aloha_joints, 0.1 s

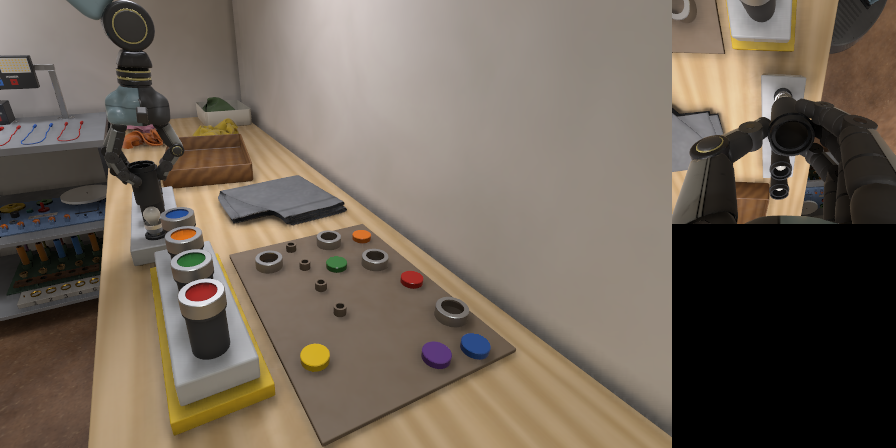R joints -32 40 -52 121 -131 -48 5, 592 -73 998, -4 7 -100, -53 84 8, 45, tips 0 -27 173, 30 22 176, 0 41 179, -30 22 176. Torso joints 582. Camera -123 -554 1279, 88 9 -46, 11 -99 2
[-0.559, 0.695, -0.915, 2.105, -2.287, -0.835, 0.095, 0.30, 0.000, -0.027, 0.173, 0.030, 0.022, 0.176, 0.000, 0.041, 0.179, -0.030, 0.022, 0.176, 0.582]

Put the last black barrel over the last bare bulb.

[-0.556, 0.698, -0.910, 2.106, -2.282, -0.832, 0.092, 0.20, 0.000, 0.001, 0.162, 0.030, 0.012, 0.173, 0.000, 0.012, 0.172, -0.030, 0.012, 0.172, 0.582]
